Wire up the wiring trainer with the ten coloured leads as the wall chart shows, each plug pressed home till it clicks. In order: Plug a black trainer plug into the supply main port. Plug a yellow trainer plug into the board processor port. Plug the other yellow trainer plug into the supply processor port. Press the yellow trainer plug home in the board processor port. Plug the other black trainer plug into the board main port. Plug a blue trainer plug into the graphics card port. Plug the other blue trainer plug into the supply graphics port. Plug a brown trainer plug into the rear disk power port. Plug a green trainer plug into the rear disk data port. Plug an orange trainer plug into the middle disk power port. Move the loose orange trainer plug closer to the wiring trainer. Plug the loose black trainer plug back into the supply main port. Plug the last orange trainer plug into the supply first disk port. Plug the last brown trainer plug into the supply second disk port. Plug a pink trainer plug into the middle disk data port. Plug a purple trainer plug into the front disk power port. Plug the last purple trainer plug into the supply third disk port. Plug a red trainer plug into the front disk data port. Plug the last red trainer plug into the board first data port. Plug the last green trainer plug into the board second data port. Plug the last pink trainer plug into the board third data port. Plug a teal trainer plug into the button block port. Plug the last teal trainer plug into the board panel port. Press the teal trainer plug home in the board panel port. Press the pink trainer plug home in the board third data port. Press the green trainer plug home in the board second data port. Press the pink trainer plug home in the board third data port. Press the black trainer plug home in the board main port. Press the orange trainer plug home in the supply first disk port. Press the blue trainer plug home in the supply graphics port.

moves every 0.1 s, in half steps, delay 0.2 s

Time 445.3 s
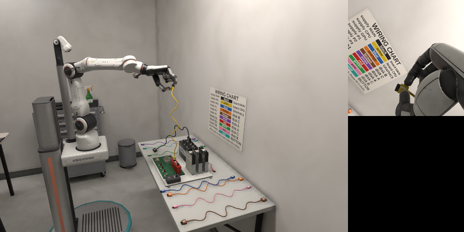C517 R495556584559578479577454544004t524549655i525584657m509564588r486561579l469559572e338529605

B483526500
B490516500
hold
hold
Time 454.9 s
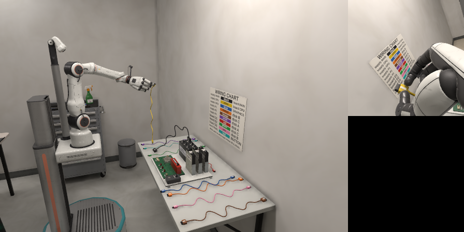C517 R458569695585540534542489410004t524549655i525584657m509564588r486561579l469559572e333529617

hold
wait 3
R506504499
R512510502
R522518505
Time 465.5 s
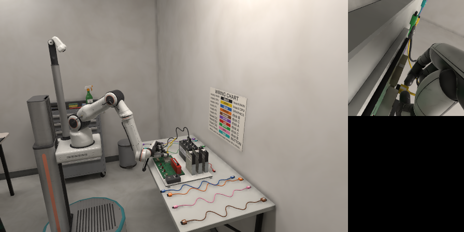C517 R487690630588528537461500592004t524549655i525584657m509564589r486562579l469559572e404573589

R497504500
Rt502509496i502491495
Rt502511495i502489494
Rt502512494i502488493
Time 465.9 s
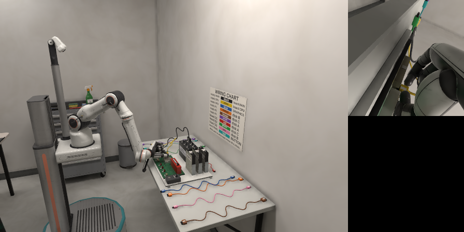C517 R487691630588528537461500592004t523549655i525584657m509564589r486562579l469559572e404574589

Rt503514494i503486493
R498500499502500501500t503517492i503484491
R498504499506496505500i503483491
R500508497508494509500
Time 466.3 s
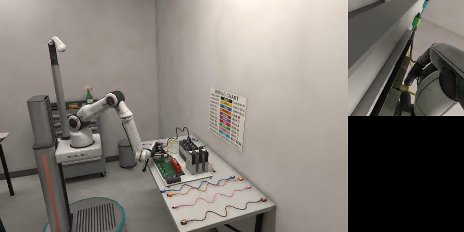C517 R487691630588528537461500592004t523549655i526584657m509564589r486562579l469559572e404574589

R500512497508496509500
R500514497507498508500
R500516497505498507500
R501516498505500504500
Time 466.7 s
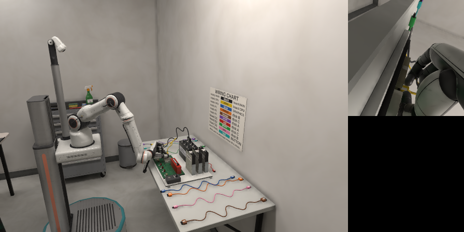C517 R487692630586531541459493591003t521550654i525585658m509564589r486562579l469559572e405576588

R501514498
R498512499
Rt508515493i504482489
hold
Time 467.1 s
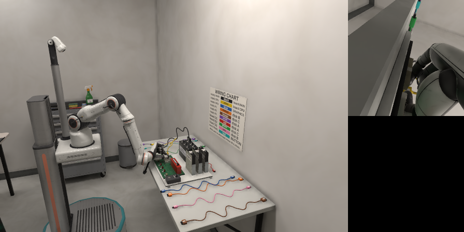C517 R487694630585531542459490591003t519551654i525585658m509564589r486562579l469559572e406579587

R500506500497498498500
R499502502495498496500
R497502500497500498500
R497502500
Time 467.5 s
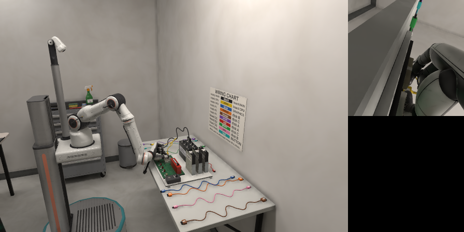C517 R487693630585531542458492591002t520551654i526585658m509564589r486562579l469559572e406578587

hold
hold
R498504496511502499500
R498508496523502500500
R498512496520502503500t506515493
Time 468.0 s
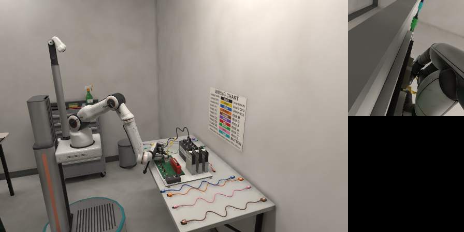C517 R487693630586531541459493591002t520551654i526585658m509564589r486562579l469559572e406577588

R498518496513500506500
R500522497512500504500
R498522499512500504500
R498522499
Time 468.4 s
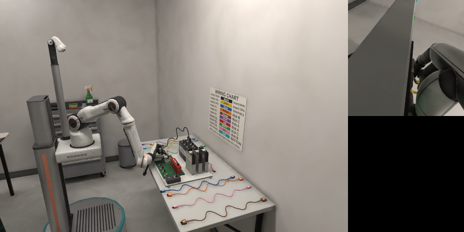C517 R487693630586528544460482590002t517552653i526586658m509564589r486562579l469559572e408583586

R498522499
hold
hold
R499514502503498500500
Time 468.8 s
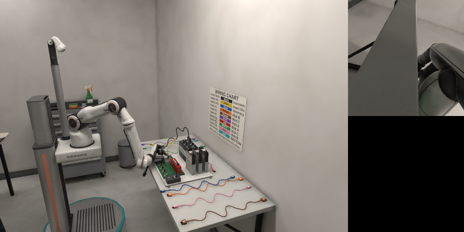C517 R487694629586528544461480590000t513554652i526587659m509564589r486562579l469559572e408584585

R499508502500500497500
R499508502502500497500
hold
hold
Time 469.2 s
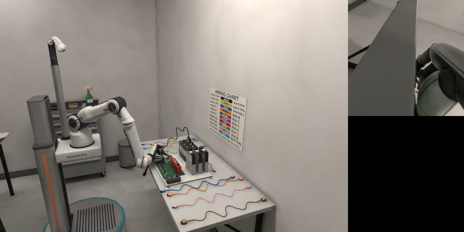C517 R487694630586528543460483590000t514554652i526587659m509564589r486562579l469559572e408583585

hold
R497506500502500501500
R497502500500500500500
R497500500496500505500
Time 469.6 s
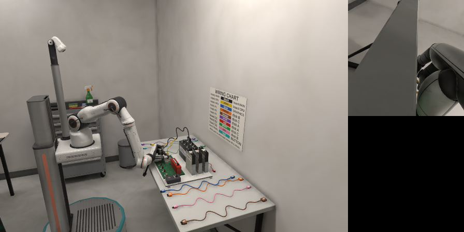C517 R487694630586527543460483590000t514554652i526587659m509564589r486562579l469559572e408583585

R497498500493502509500
R497498500492502514500
R497498500489500517500
R499498502486500517500
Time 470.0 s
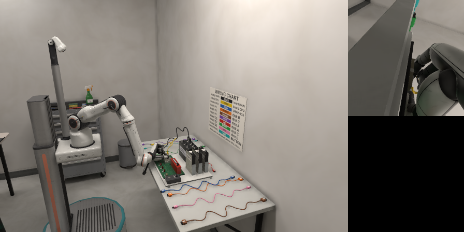C517 R487694630586531542461486591001t516553653i526586659m509564589r486562579l469559572e407579587

R499498502486502517500t507514494i502482490
R499500502488502516500
R499500502490500513500
R499500502494500508500
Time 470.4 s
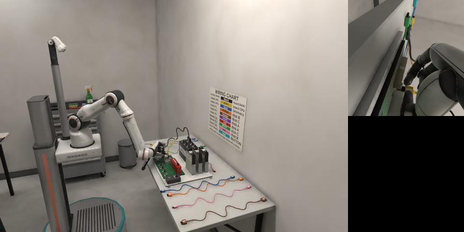C517 R487694629581546537463491593002t519552654i526586658m509564589r486562579l469559572e404572590

hold
hold
Rt506515492
R497500500
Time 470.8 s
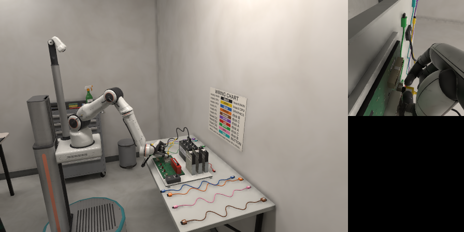C517 R487694629578552534464493593002t518551654i525586658m509564589r486562579l469559572e402569592

R498496499
R498492499
R498486499t504514493i503484491m500500499
R497482500t503509495i502488494
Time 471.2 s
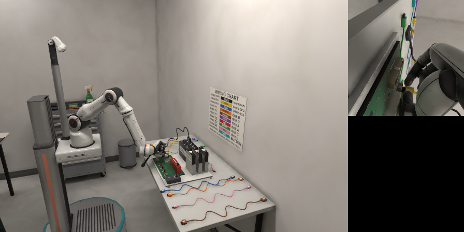C517 R487694629578552534464493593002t518551654i525585658m509564589r486562579l469559572e402569592

R497478500t503507497i502491496
R497474500
R496470499
R494472498
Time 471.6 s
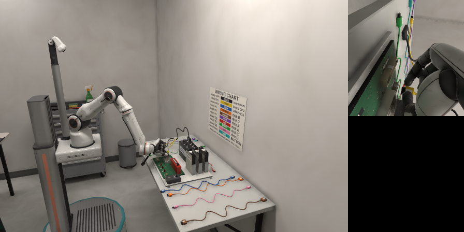C517 R487691629578552534464493593003t518550654i525585658m509564588r486562579l469559572e400566592

R496482499
hold
hold
hold
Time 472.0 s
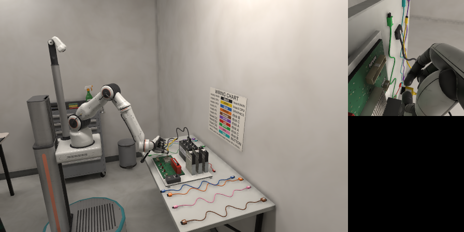C517 R486686629578552534464493593003t519550654i526584658m509564588r486562579l469559572e398563593

R495494503
R491488505
R484480508
R479472507498500499500
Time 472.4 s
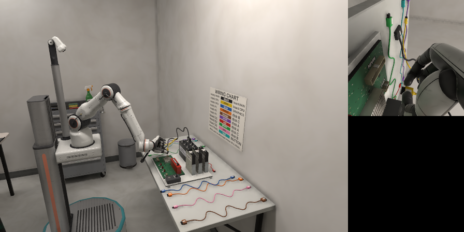C517 R486685629578552534464493593003t519550654i526584658m509564588r486562579l469559572e398562593

R472458506496496492500
R468446505491492485500
R465440503484488475500t503509496i502491495m500500501
R467440499481482467500t503511495i502489494
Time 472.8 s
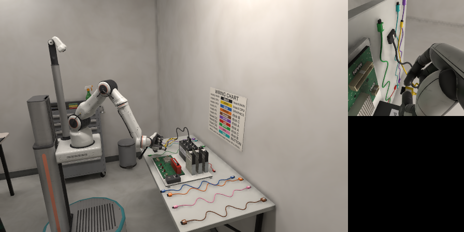C517 R482680631579551534463495593003t519550654i526584658m509564588r486562579l469559572e393557595

R471446498479480463500t502513494i501487493
R478454498477478461500t502514493i501486493
R480462499477478461500t503516492i503484492
R481466498477478461500i504483491
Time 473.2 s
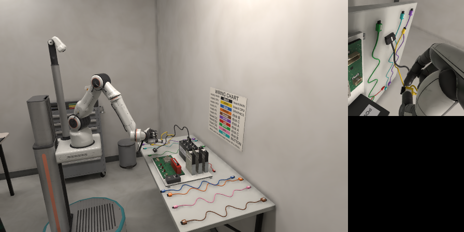C517 R475667631585537537455517587003t519550654i526584658m509564589r486562579l469559572e382547597

R484468498477478461500
R487470497479478463500
R486474499477478464500
R486476499477478464500
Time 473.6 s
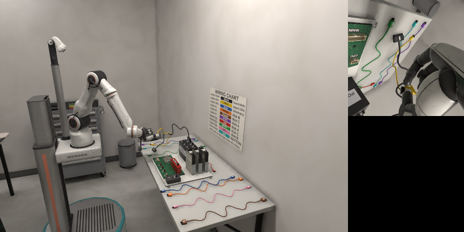C517 R471657631586516548451549572002t519551654i528584658m509564589r486562579l469559572e376542598

R488478498479478463500
R488480498479476463500t502516492i501484491
R490482500477476464500
R490482500477478464500
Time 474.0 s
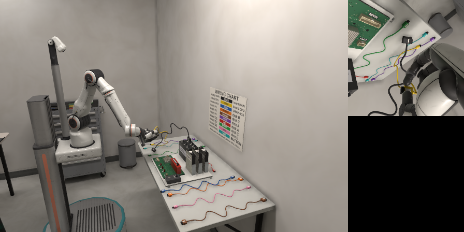C517 R468652631579502561457573554002t519551654i528584658m509564589r486562579l469559572e372540599

R492484501480478464500
R492486501480476464500
R494490501477474464500
R494490501477474464500
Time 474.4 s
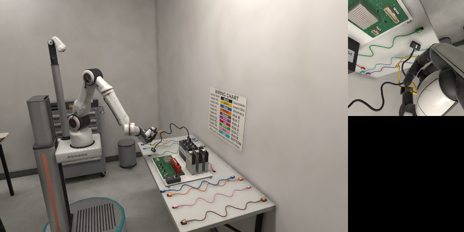C517 R465648632566492575472590534002t518551654i527585659m509564589r486562579l469559572e370539599

R494492501479474465500
R496492502480474464500
R498494503480474464500
R496496505481474467500
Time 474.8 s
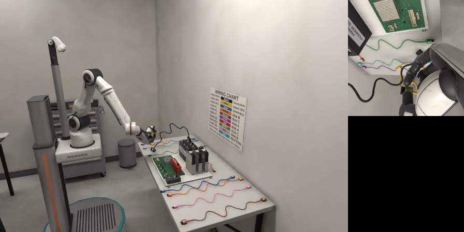C517 R463646633547490588493599515002t518551654i527585659m509564589r486562579l469559572e370539598

R496496505481474467500
R496498505482474465500
R496500505482472465500
R499500504482472465500
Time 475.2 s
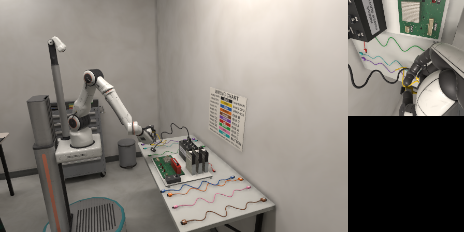C517 R462645634526494596518598502002t518551654i527585659m509564589r486562579l469559572e371540598

R501500506482472465500
R499502507482470465500
R499504507481470467500
R499504507484472469500
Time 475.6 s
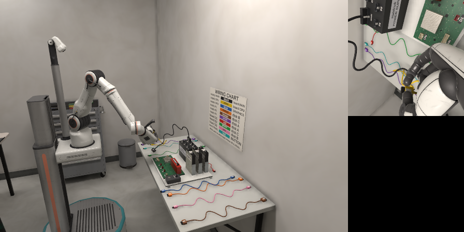C517 R461646635503503600544590496002t518551654i527585659m509564589r486562579l469559572e373541598

R499502504491484480500
hold
R497498500500500500500
Rt502514493i501485492m500500499
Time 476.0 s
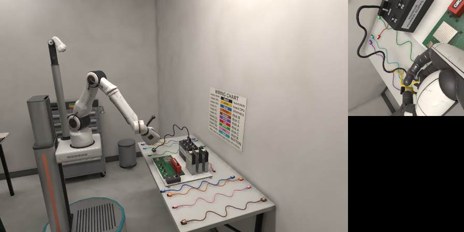C517 R460648636488514598561579496002t518551654i527585659m509564589r486562579l469559572e375542598

Rt503509495i500490494
Rt504507497i500492495
R497500500498496496500
R499502504492484484500
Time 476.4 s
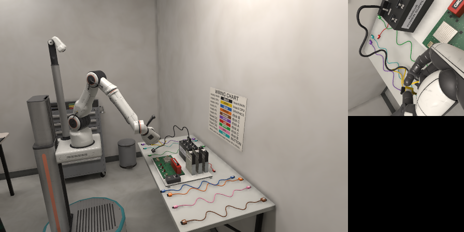C517 R460648636488514598561580496002t518551654i526585659m509564589r486562579l469559572e375542598

R499504507486474473500
R501508508485468468500i501491496
R503510510485468468500t502510495i502490495
R503510510483466466500t501512494i502488494
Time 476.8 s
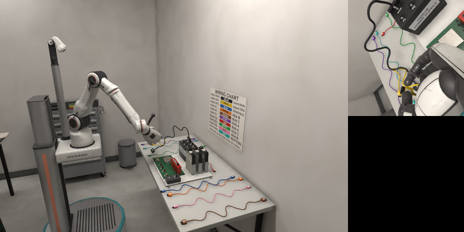C517 R459649637477523595571570500003t520550654i525585658m509564588r486562579l469559572e376543598

R501510511485466468500t502514493i503487493
R501512511486466466500t503515492i503485492
R501514511488468467500t503517492i503484491
R502514514486466469500t502516492
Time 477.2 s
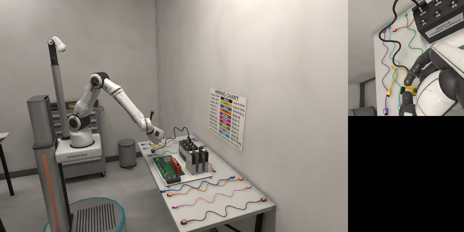C517 R459652639463538585584554512003t518550654i526584658m509564588r486562579l469559572e380545599

R502516514486466469500
R502518514488466470500
R503518515489464468500
R503520515489462468500
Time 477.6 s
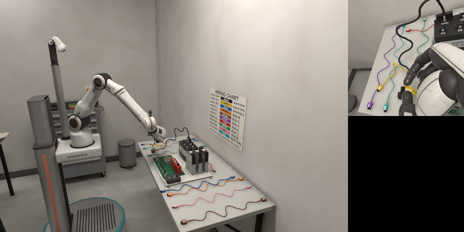C517 R460657641454556569589535531002t519551654i527585658m509564588r486562579l469559572e383547601

R503522515490464471500
R502524517491462470500
R502526517492462471500
R502528517491462473500
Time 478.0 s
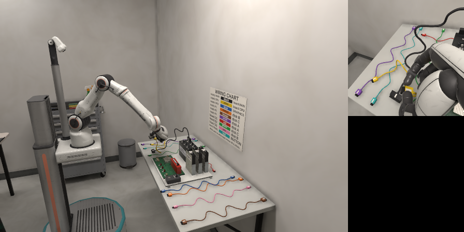C517 R461664643452574548581516556002t519551654i527585658m509564588r486562579l469559572e387549603

R505530519492462471500
R504534521494460472500
R504536521494460475500
R504542521494460475500
